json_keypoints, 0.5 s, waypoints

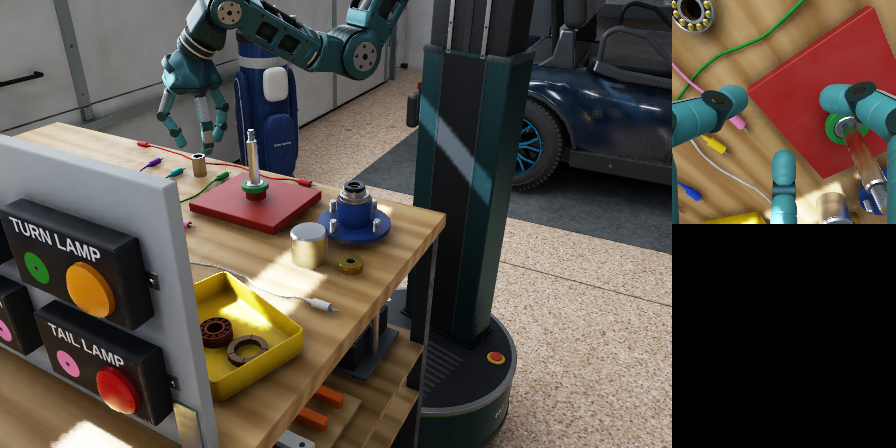R 543 -156 966, -1 0 -100, -65 76 1, 56, tips 0 -36 153, 31 18 153, -31 18 153. Base. Camera 1040 665 1308, -63 -61 -49, -70 72 0
{"arm": {"points": [544.4, -156.2, 1086.1, 567.4, -184.8, 965.7, 518.4, -126.8, 966.5], "thumb": [0.0, -36.3, 152.6], "index": [31.4, 18.1, 152.8], "middle": [-31.4, 18.1, 152.6]}, "base": [0.0, 0.0, 0.000]}

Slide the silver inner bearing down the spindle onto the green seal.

{"arm": {"points": [604.8, -245.7, 1009.3, 625.1, -277.5, 889.3, 584.4, -213.7, 889.3], "thumb": [0.0, -36.2, 152.5], "index": [30.9, 17.3, 152.8], "middle": [-31.8, 17.7, 152.6]}, "base": [-0.1, 0.0, 0.000]}
